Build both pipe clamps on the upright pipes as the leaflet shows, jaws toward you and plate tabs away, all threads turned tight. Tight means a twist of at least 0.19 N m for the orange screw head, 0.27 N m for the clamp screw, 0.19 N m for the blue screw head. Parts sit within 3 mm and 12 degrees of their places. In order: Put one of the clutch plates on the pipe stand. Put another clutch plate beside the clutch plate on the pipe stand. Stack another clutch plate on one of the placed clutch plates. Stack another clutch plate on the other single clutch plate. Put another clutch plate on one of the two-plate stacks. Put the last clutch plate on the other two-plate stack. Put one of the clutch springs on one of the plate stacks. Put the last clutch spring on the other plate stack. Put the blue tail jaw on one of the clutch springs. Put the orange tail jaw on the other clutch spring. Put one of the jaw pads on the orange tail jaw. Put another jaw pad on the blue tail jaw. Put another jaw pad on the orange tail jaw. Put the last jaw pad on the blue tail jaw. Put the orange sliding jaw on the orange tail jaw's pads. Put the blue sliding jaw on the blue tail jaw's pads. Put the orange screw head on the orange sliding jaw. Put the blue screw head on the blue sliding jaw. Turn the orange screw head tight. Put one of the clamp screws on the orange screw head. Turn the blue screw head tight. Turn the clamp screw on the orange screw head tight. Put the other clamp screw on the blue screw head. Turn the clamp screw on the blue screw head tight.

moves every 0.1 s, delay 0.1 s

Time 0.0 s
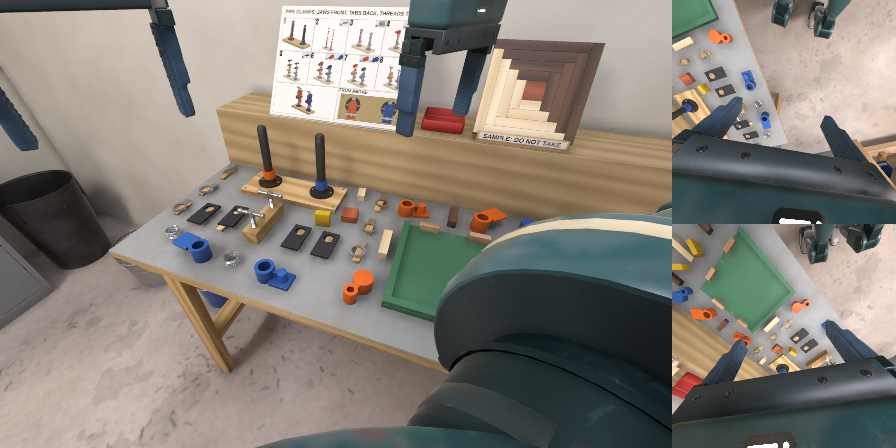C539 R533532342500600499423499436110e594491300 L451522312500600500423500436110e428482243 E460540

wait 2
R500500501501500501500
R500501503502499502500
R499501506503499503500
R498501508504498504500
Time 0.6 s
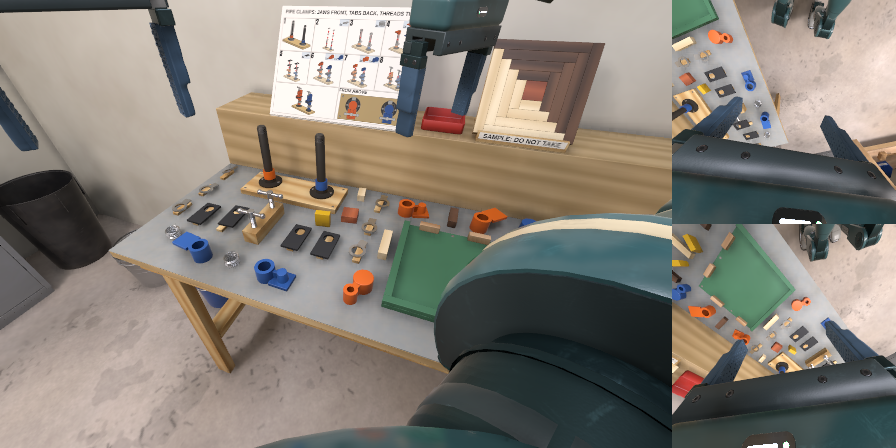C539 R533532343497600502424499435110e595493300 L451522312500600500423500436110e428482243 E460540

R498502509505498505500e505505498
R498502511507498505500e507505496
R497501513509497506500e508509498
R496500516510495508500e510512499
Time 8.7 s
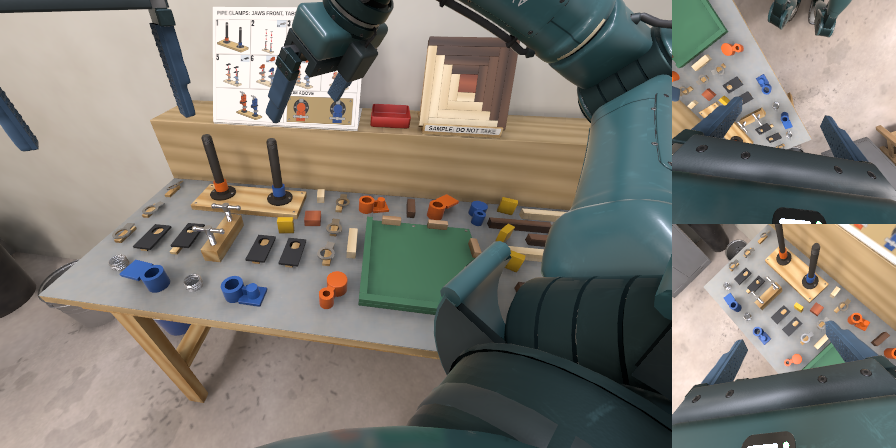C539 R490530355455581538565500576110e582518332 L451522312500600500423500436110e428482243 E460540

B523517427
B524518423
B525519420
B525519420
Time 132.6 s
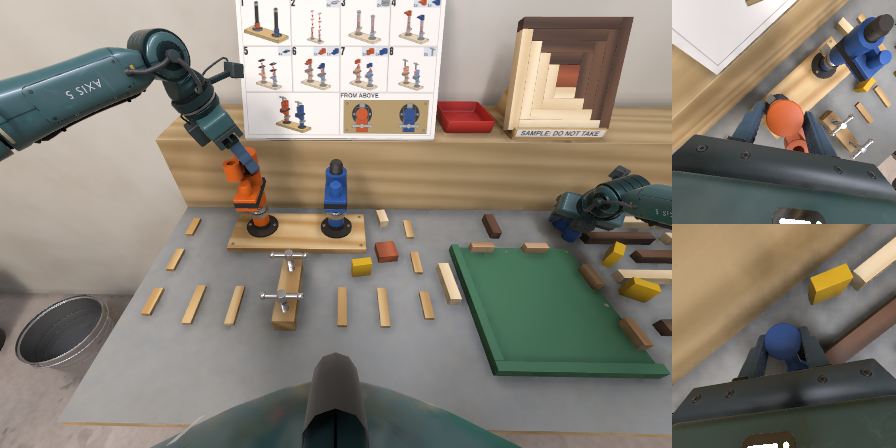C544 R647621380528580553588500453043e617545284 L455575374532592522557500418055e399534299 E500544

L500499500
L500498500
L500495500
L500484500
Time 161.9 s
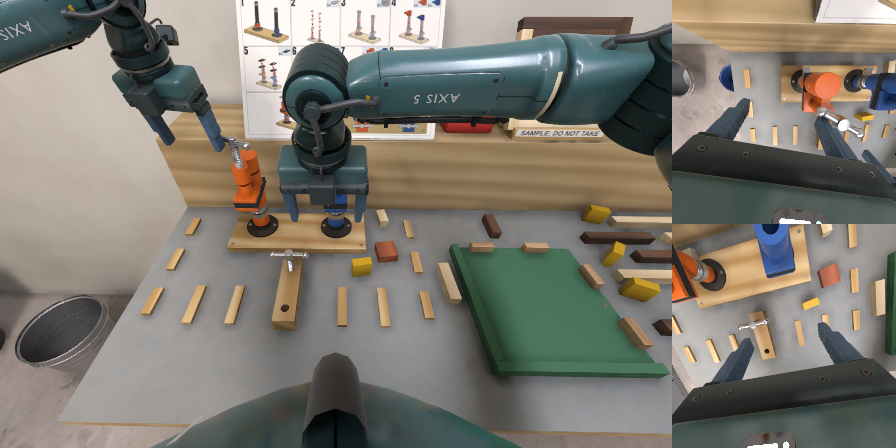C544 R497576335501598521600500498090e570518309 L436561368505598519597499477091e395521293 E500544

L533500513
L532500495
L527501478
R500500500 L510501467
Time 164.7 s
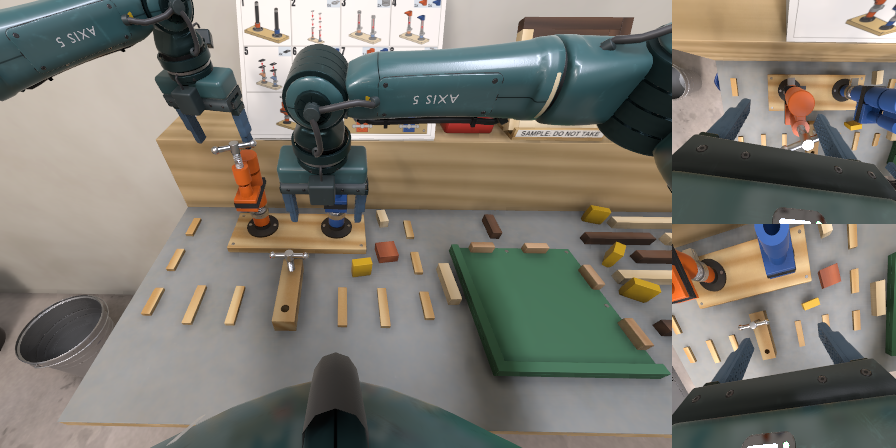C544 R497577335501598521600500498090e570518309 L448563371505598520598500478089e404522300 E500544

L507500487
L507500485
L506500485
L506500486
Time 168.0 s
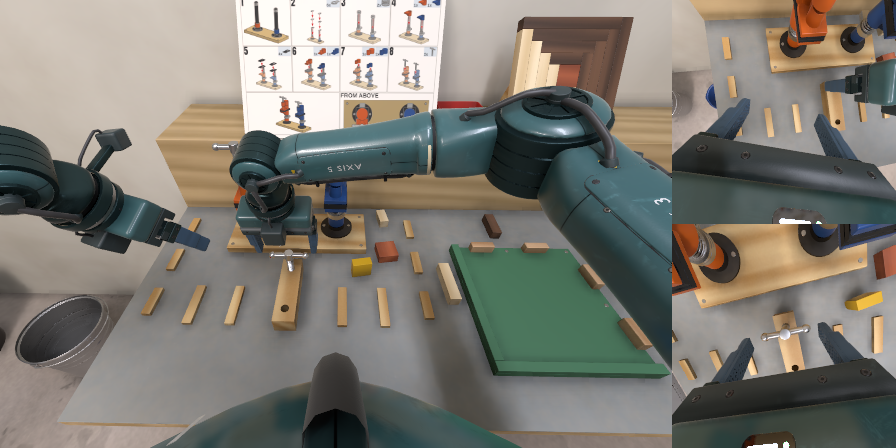C544 R478601339501598521600500498090e549532312 L437581328517587547594500466091e369535257 E500544

R500517500
R500515500
R500509500
hold
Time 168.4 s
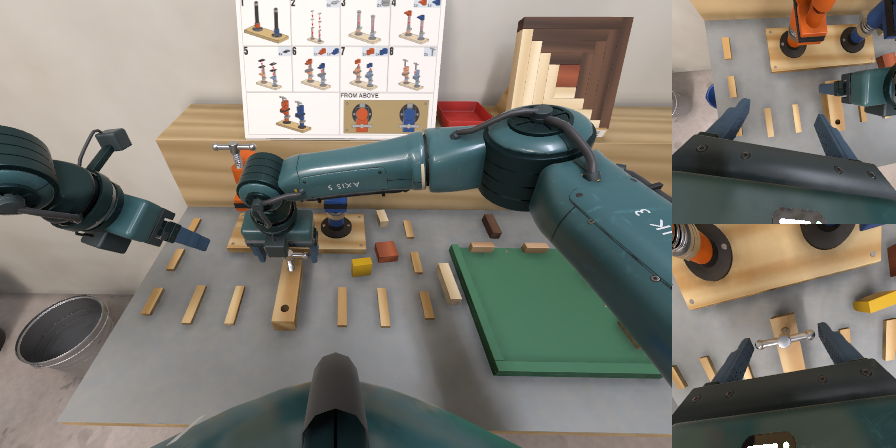C544 R478608339501598521600500498090e549536312 L437581328517587547594500466091e369535256 E500544

hold
R500500500500499500478
hold
hold
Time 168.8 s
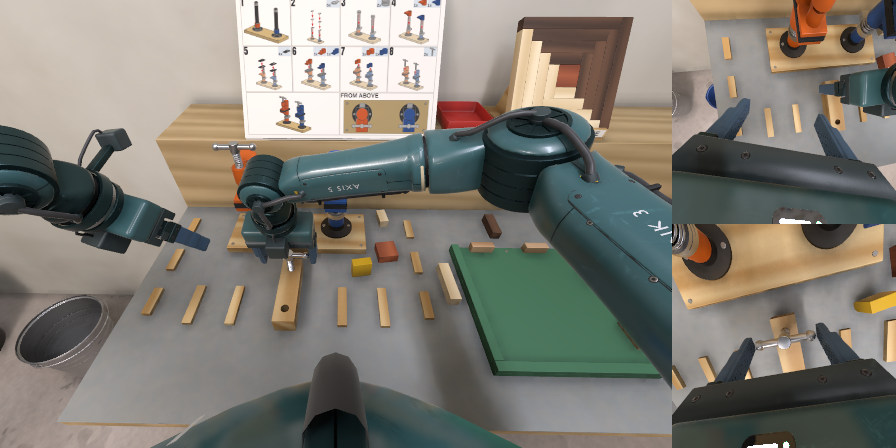C544 R478608339501598521600500499081e549536312 L437581328517587547594500466091e369535257 E500544

hold
hold
hold
R500492500
R500483500
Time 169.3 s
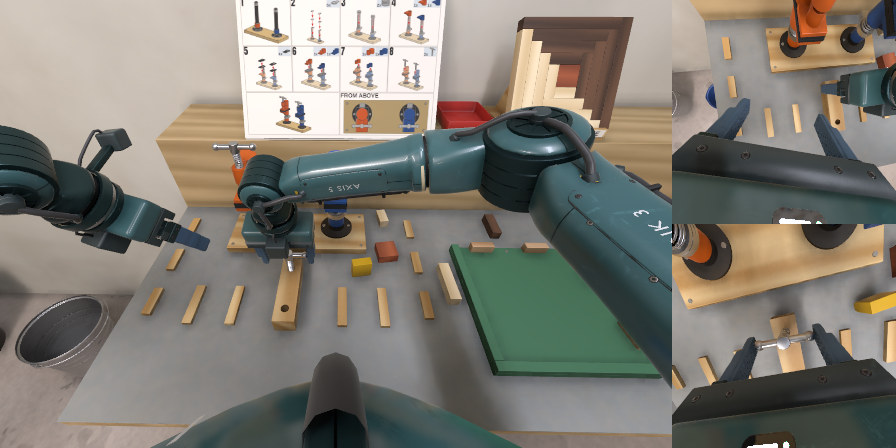C544 R478608339501598521600500499077e549536312 L437581328517587547594500466091e369535257 E500544

R500473500
R500468500
R501467501
R502467502
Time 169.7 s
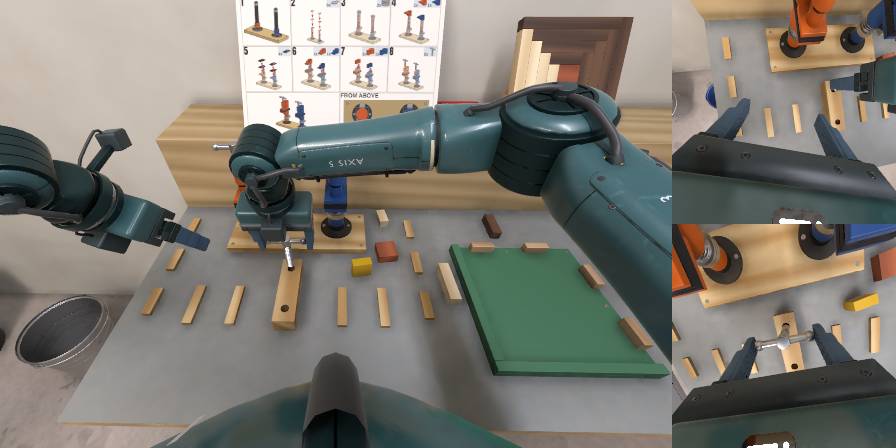C544 R478596339500598521600500499077e550531312 L437581328517587547594500466091e369535257 E500544

R506463505
R510457510
R514455514
R517457517
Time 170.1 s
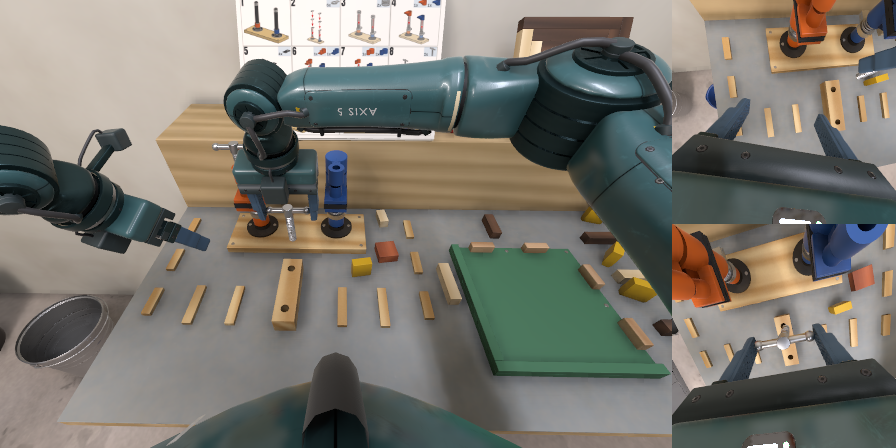C544 R482576343500598521600500499077e554521310 L437581328517587547594500466091e369535256 E500544

R521460520
R523463522500501500500
R525465524
R524468523
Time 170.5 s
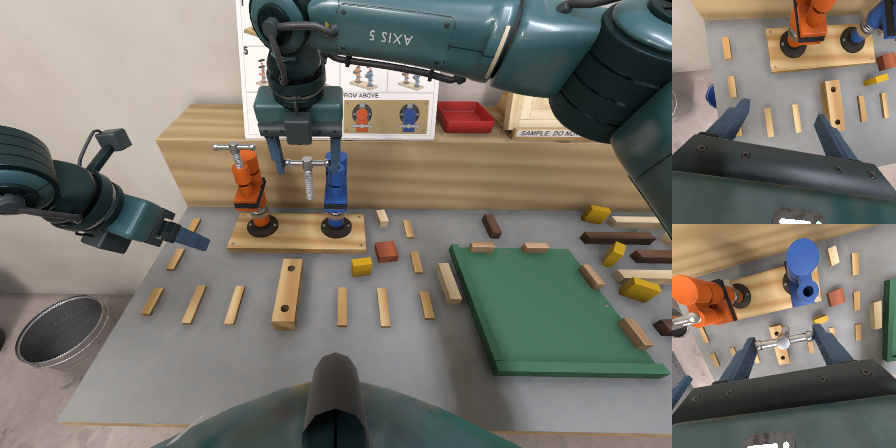C544 R492559352500598521600500498077e559514309 L437581328517587547594500466091e369535256 E500544

R520474520
R515481514
R508490507
hold
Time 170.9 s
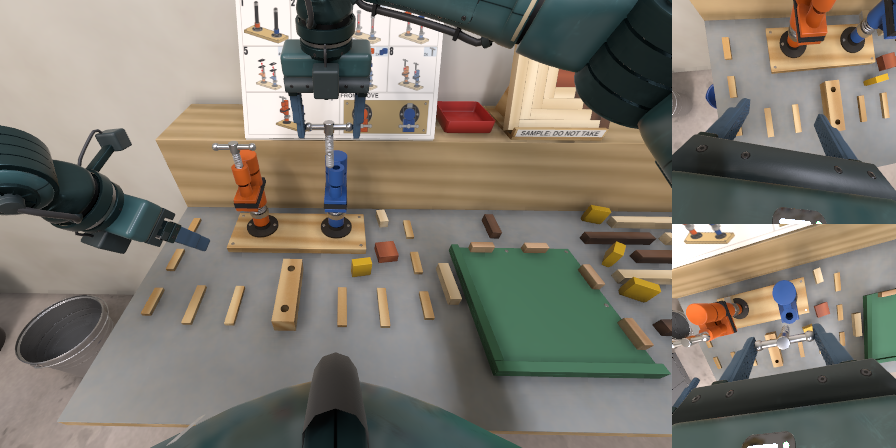C544 R499551359500598521600500498077e561511308 L437581328517587547594500466091e369535256 E500544

hold
hold
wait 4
R504503508500499501500
R507506514500498502500
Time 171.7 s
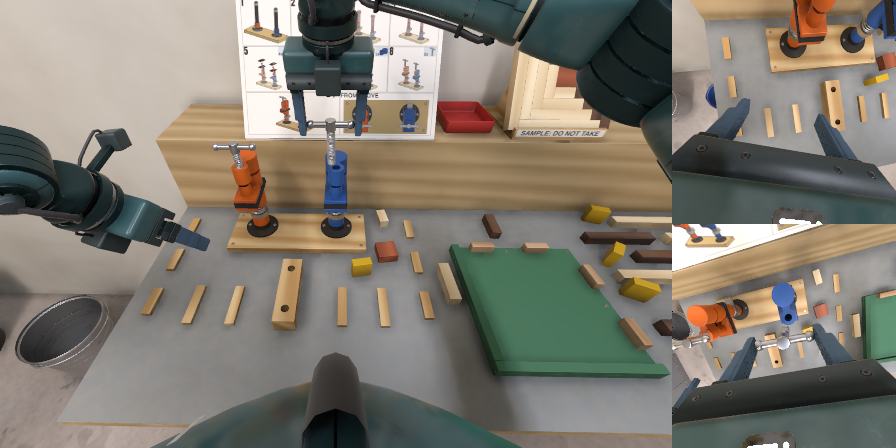C544 R499551359500598521600500499077e561512308 L437581328517587547594500466091e369535257 E500544

R506508511
R502508503
R500508500 L500500500
R500509500
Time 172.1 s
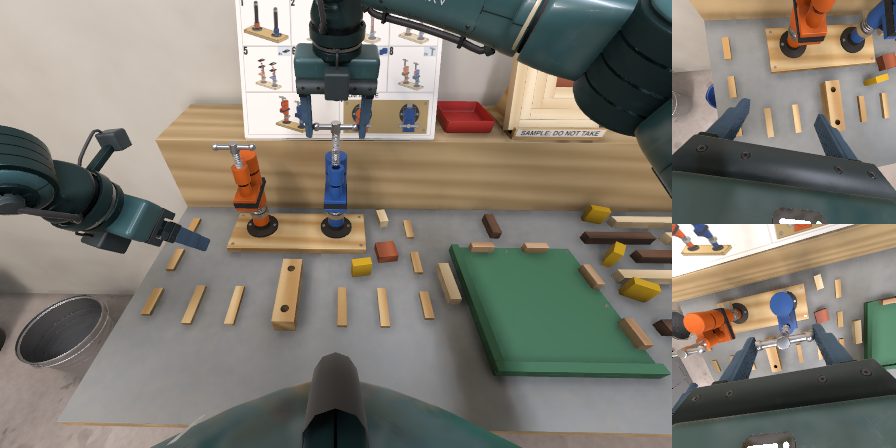C544 R501554363498598521600502500077e562514308 L437581328517587547594500466091e369535256 E500544

R500509500
R500509499
R500508499
R500507500
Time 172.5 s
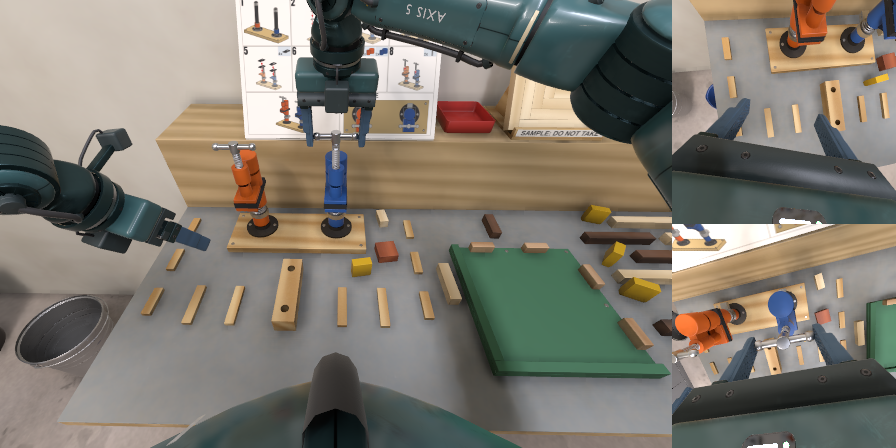C544 R501559363498598521600502500077e563516309 L437581328517587547594500466091e369535257 E500544

R499505500
hold
hold
R500504500499508500500
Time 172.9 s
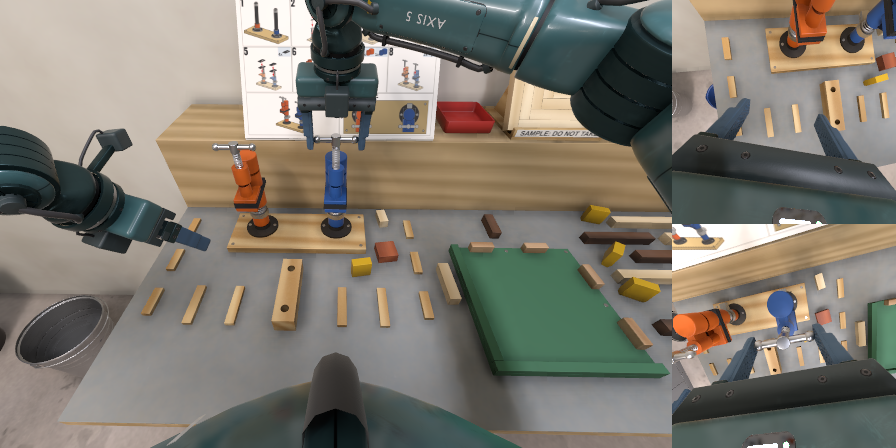C544 R501559363498598522600502500077e563516309 L437581328517587547594500466091e369535257 E500544

R500502500499516500500
R500502500500519500500
R500502500500519500500 L500500500
R499502500500520500500
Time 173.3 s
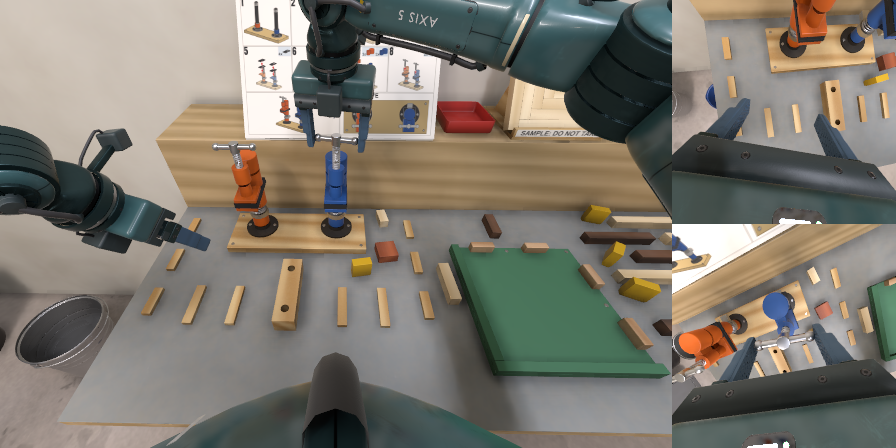C544 R501559363503598521598502478077e561515309 L437581328517587547594500466091e369535257 E500544

R499502500500519500514
R499502500500512500500
R500502500
hold
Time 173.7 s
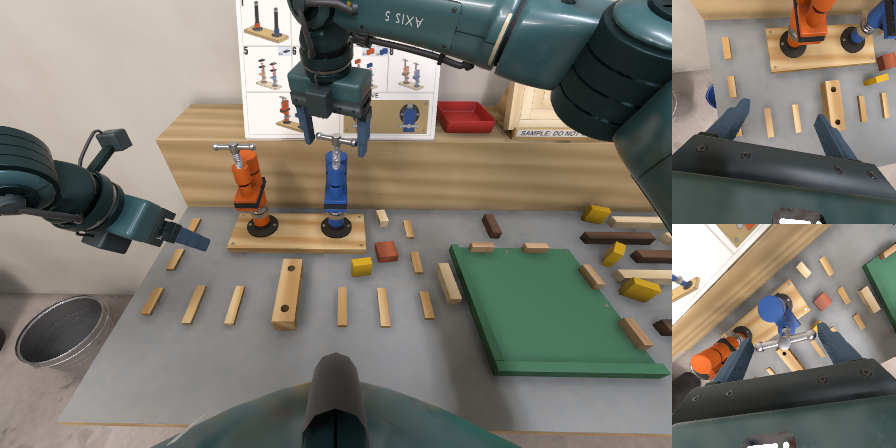C544 R501560363507598520591502458091e558515309 L437581328517587547594500466091e369535257 E500544

hold
hold
R500499498500499500500
R498498491500495500500
R498497484500491500500
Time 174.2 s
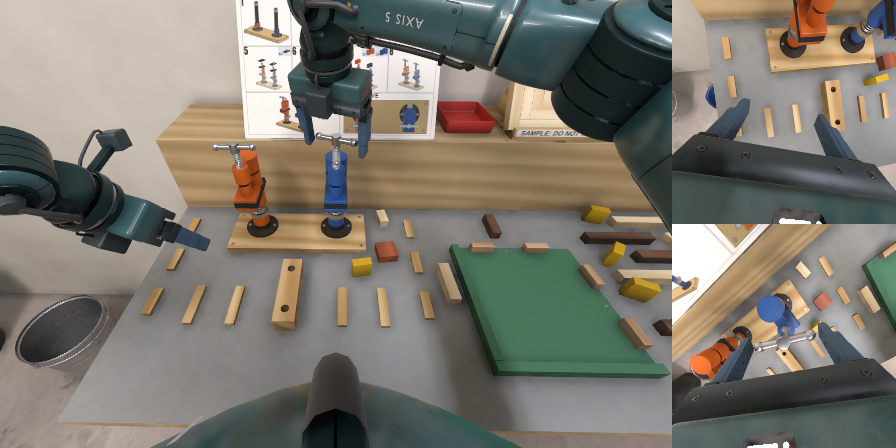C544 R501560362507598520591502459091e559515309 L437581328517587547594500466091e369535257 E500544

R508498485500489500500
R517499489500489500500e526497497
R513500494499493500500e518498497
Re505497498
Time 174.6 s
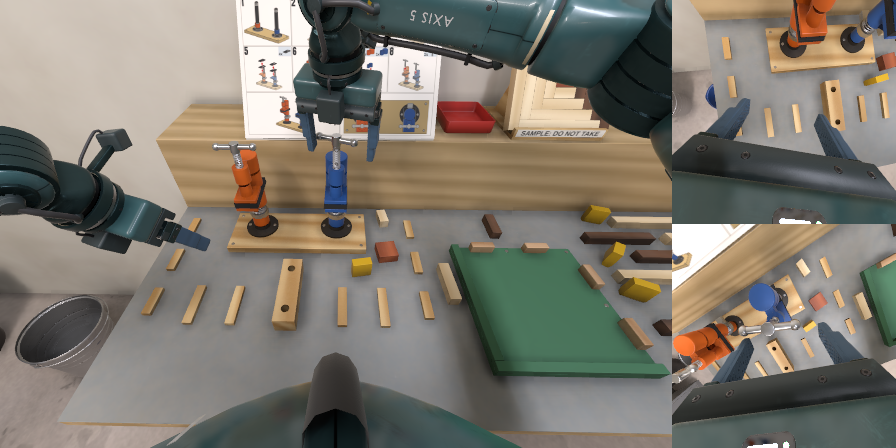C544 R504559356504598521596502472091e567514308 L437581328517587547594500466091e369535257 E500544

R499501500500500500500
R500500501
R501500502
R500500509
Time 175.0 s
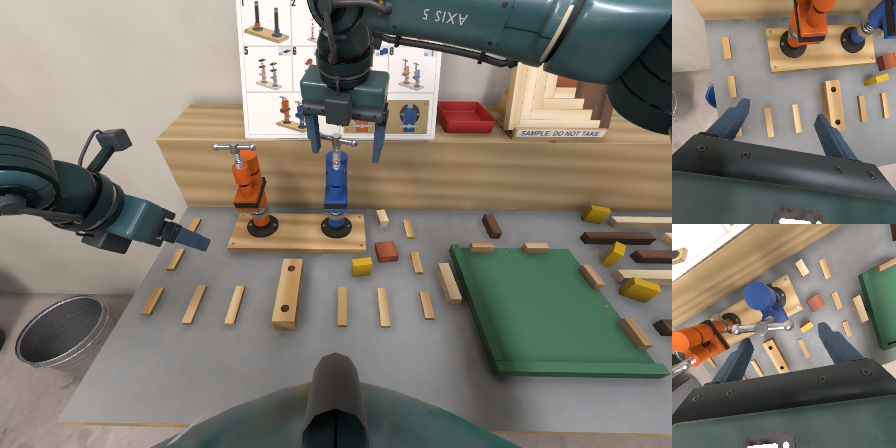C544 R505559356504598521597502474091e568513308 L437581328517587547594500466091e369535257 E500544

R500501516
R509501524
R520501527500500500500
R530501515
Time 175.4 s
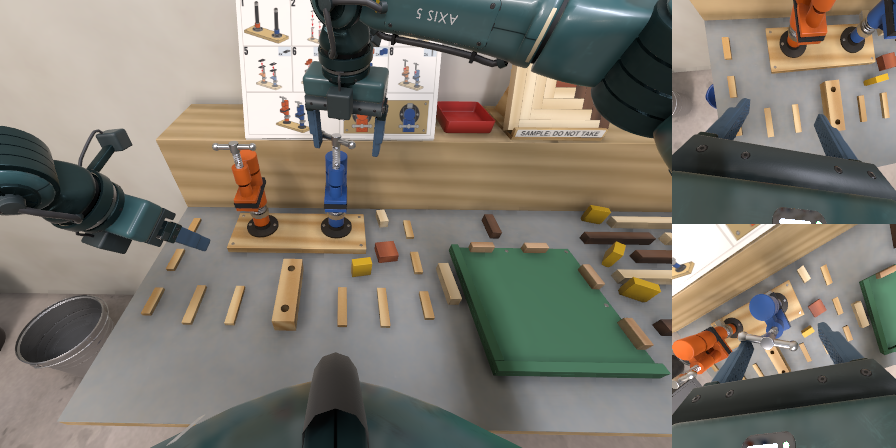C544 R507559362504598521597502475091e566514308 L437581328517587547594500466091e369535257 E500544

R534501499
R527500481
R515500468
R494501466
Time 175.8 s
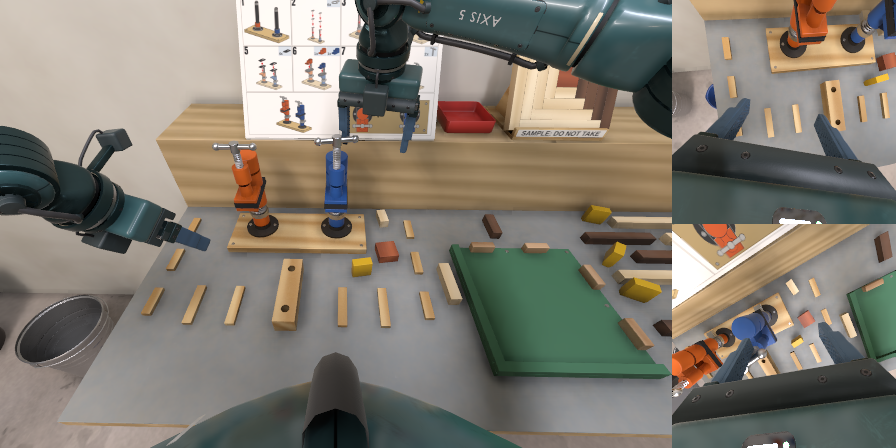C544 R519560363503598521597502474091e577515306 L437581328517587547594500466091e369535256 E500544

R476501474
R466501491
R466500508
R477501524
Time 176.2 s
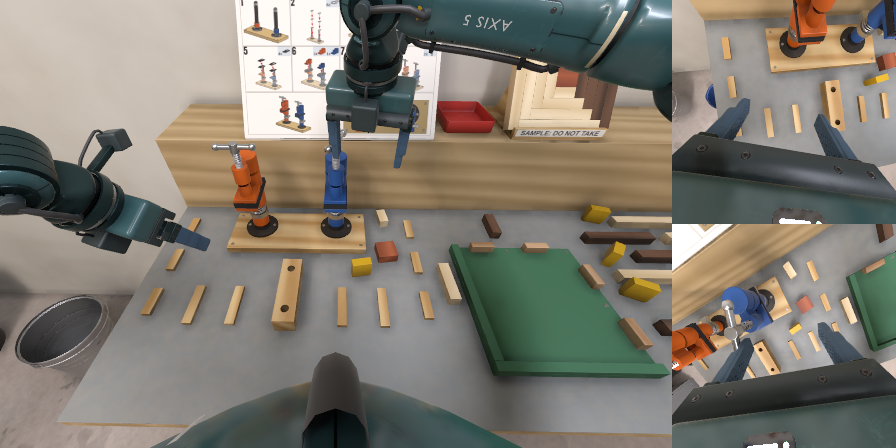C544 R512560353504598521596502473090e575513306 L437581328517587547594500466091e369535257 E500544

R493501534
R512501530
R528501520
R534501503
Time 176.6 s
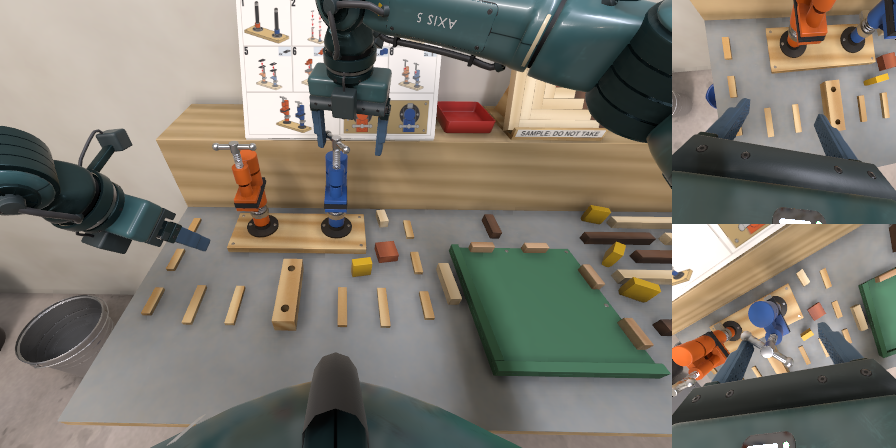C544 R510560365504598520597501475091e569516308 L437581328517587547594500466091e369535257 E500544

R531501486
R518500471
R500500465
R480501472
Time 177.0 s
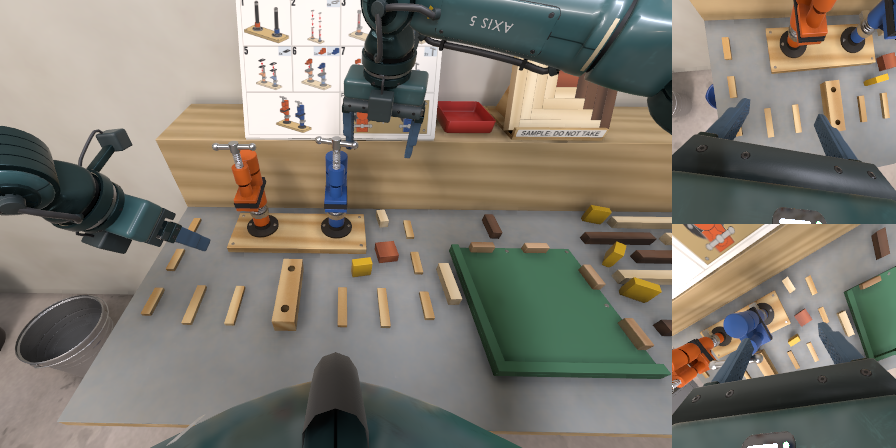C544 R519561358503598521596502474091e580515305 L437581328517587547594500466091e369535256 E500544

R467501486
R467501505
R473501522
R490501531
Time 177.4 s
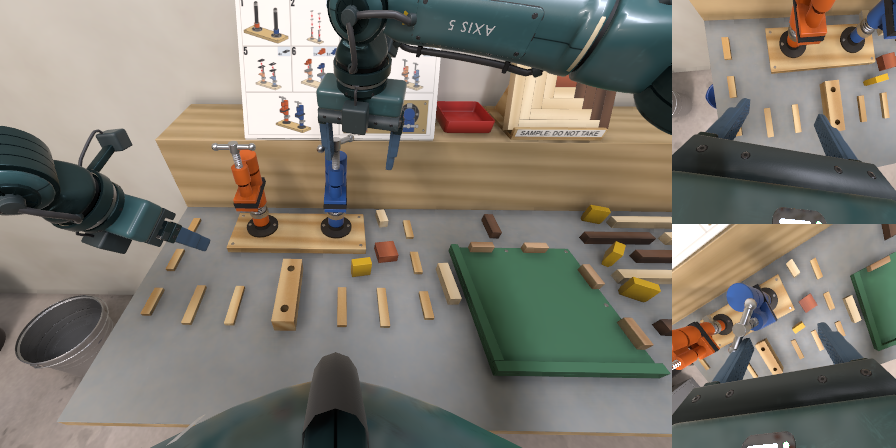C544 R509561354504598521596502474090e573514307 L437581328517587547594500466091e369535257 E500544

R508501533
R526501523
R535501507
R532501487
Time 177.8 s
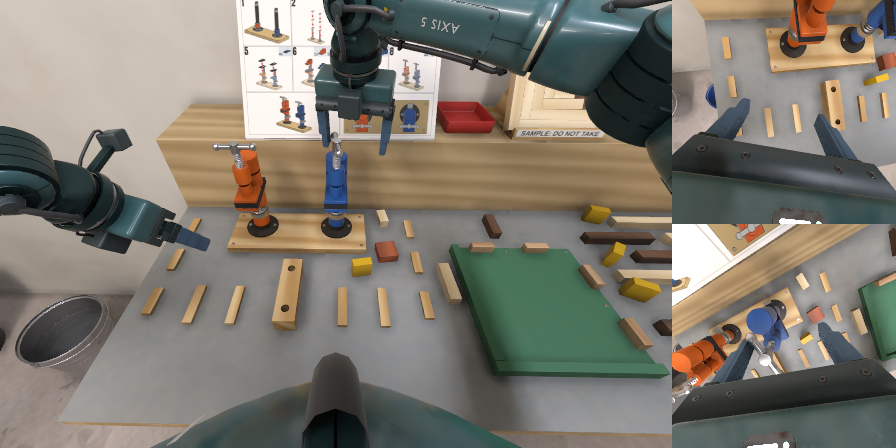C544 R511561366504598520597502475091e568516309 L437581328517587547594500466091e369535257 E500544

R522500472
R502500467
R483501470
R469501484
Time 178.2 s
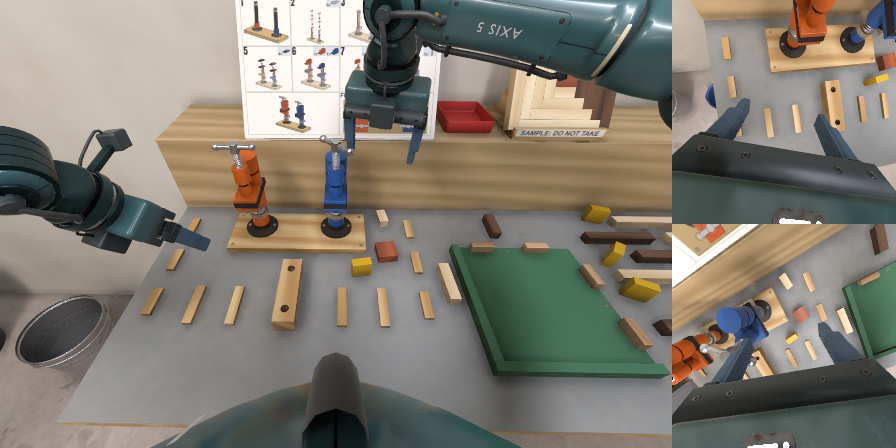C544 R518562355504598521596502474091e580515306 L437581328517587547594500466091e369535257 E500544

R465501500
R473501519
R486501531
R506501533
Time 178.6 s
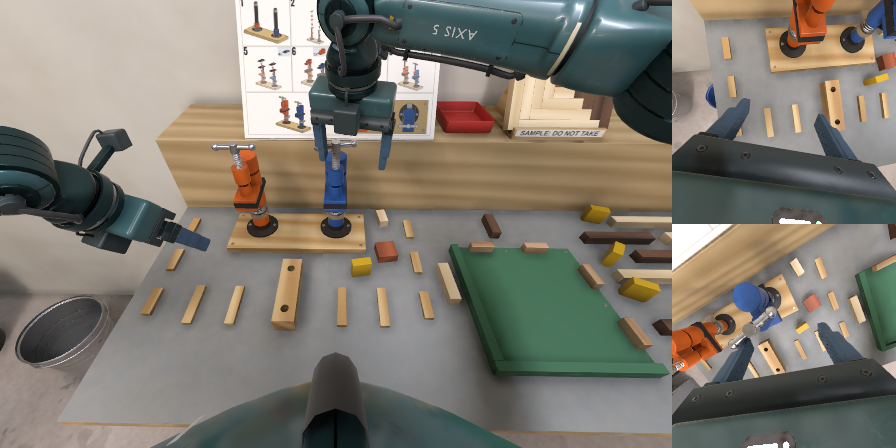C544 R507562356504598521597501474090e570515308 L437581328517587547594500466091e369535257 E500544

R523501526
R533501509
R534501492e536497492
R523500475e532494491
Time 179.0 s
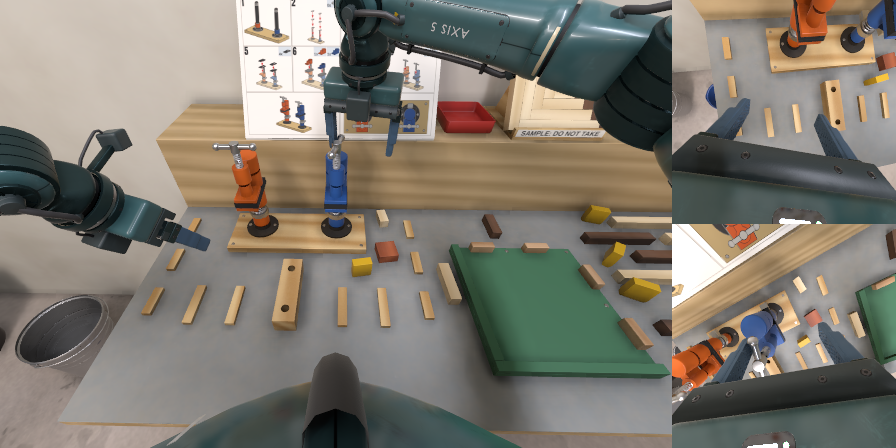C544 R514563366503598521597502475092e571517308 L437581328517587547594500466091e369535257 E500544

R507500465e523495492
R486501469e504495497
R472501478
R472501490
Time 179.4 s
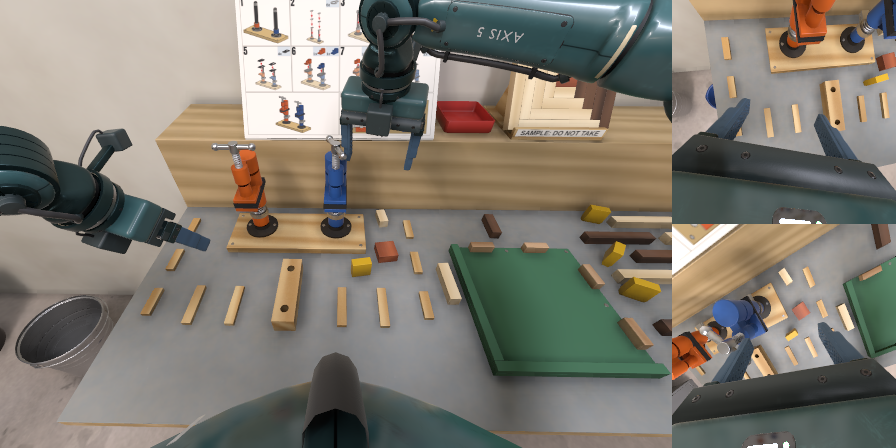C544 R517563355503598522596502473091e580515305 L437581328517587547594500466091e369535257 E500544

R478500500
R484500506
R488500508
R493500510
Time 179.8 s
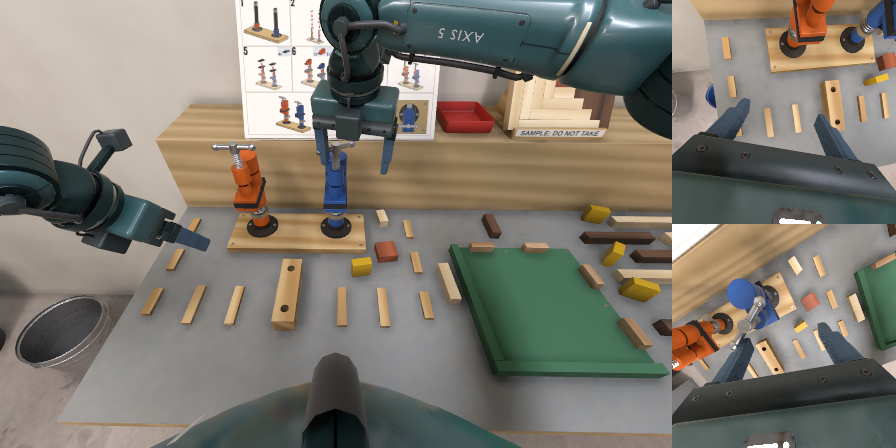C544 R508563354505598521596501474089e571515308 L437581328517587547594500466091e369535257 E500544

R494500512
R495500514
R496500514
hold
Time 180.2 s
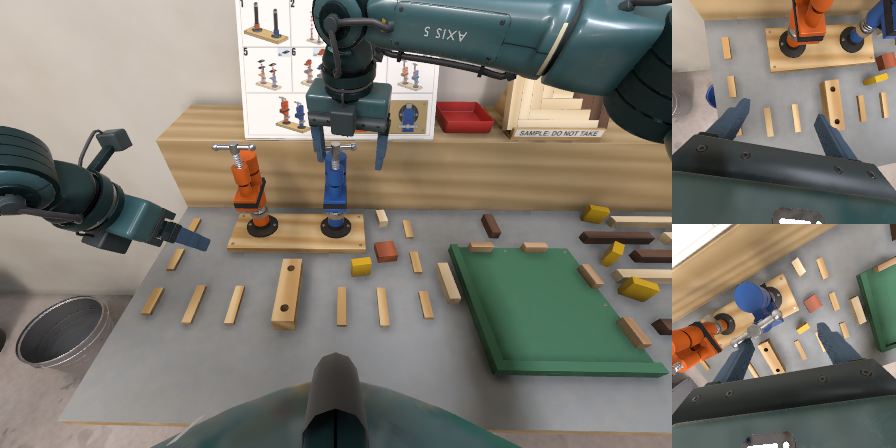C544 R507563356505598520597500475088e569515309 L437581328517587547594500466091e369535257 E500544

R497500510
hold
hold
R497499503
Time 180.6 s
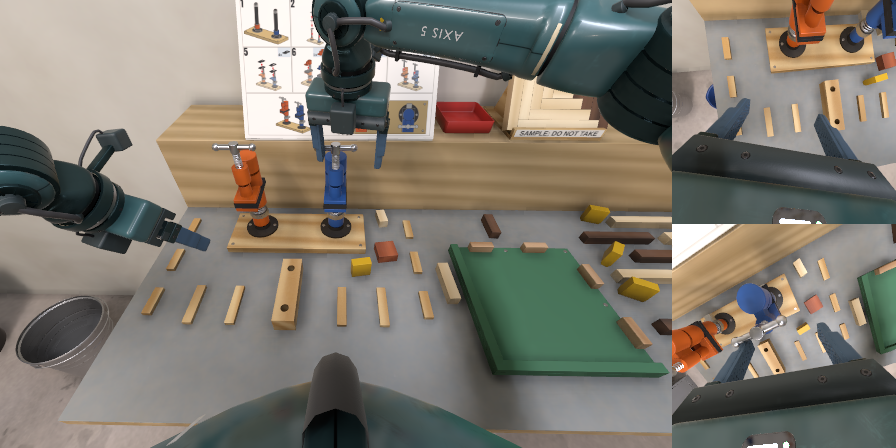C544 R507563357504598519597500477088e568515309 L437581328517587547594500466091e369535257 E500544

R498495497
R497485494
R498474493
R507471488
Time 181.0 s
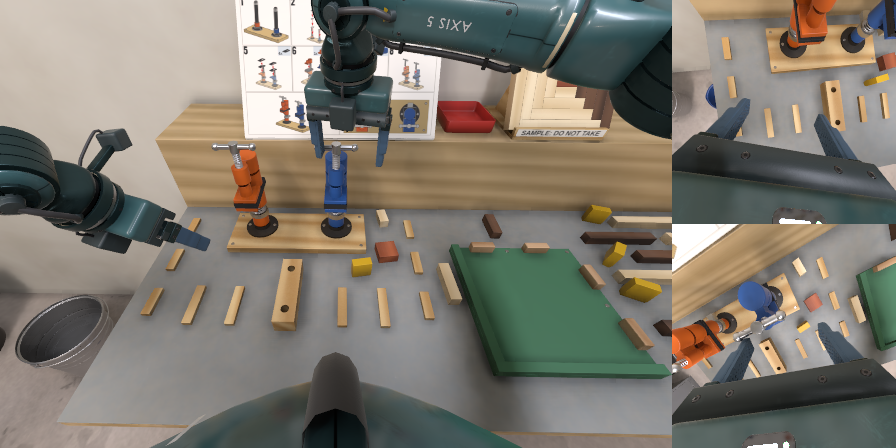C544 R506557354504598521597501475091e570512307 L437581328517587547594500466091e369535257 E500544

R518476481
R527486474
R531495470
R532499468
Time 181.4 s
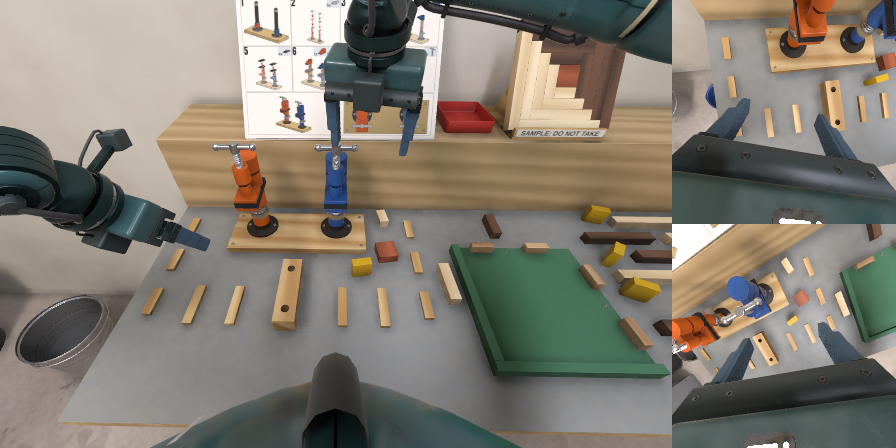C544 R517551343503598521597502474091e583509302 L437581328517587547594500466091e369535257 E500544

R532499469
R526500475
R519500482
R510500490
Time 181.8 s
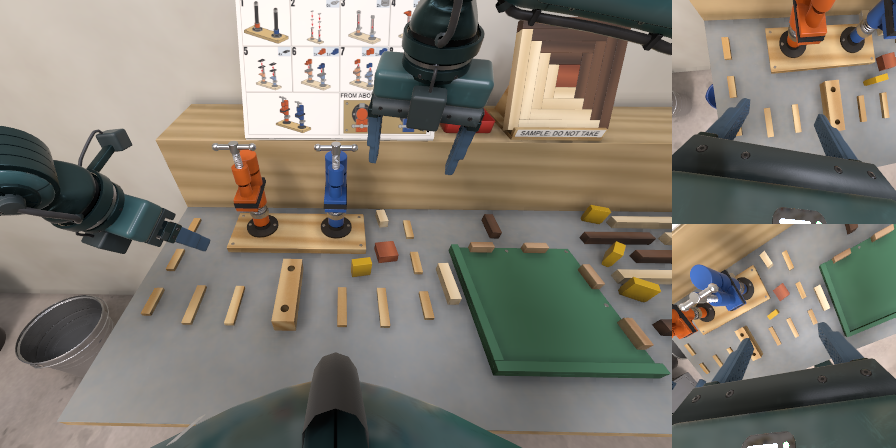C544 R527551333503598521597502474091e594509297 L437581328517587547594500466091e369535257 E500544

hold
hold
hold
hold
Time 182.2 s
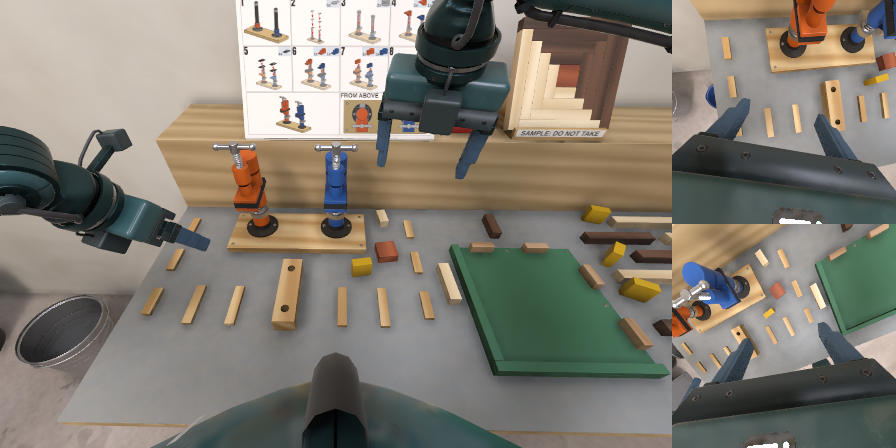C544 R529551331504598521597502474091e597509296 L437581328517587547594500466091e369535257 E500544

hold
hold
hold
hold
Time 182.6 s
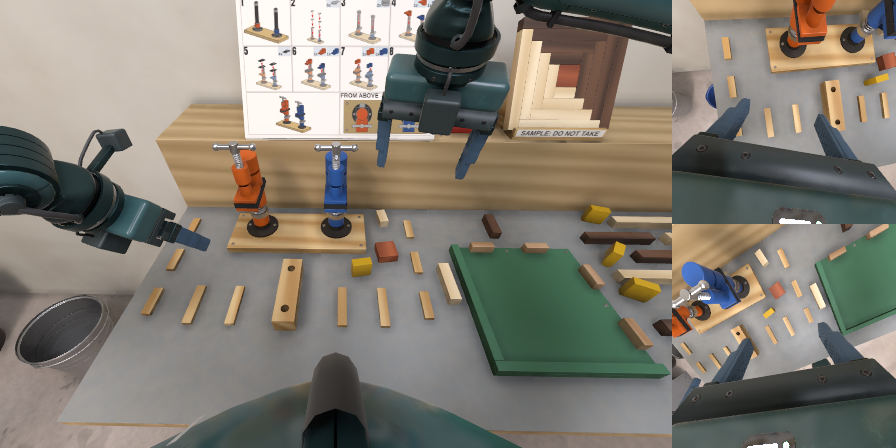C544 R529551331504598521597502474091e597509296 L437581328517587547594500466091e369535257 E500544

hold
hold
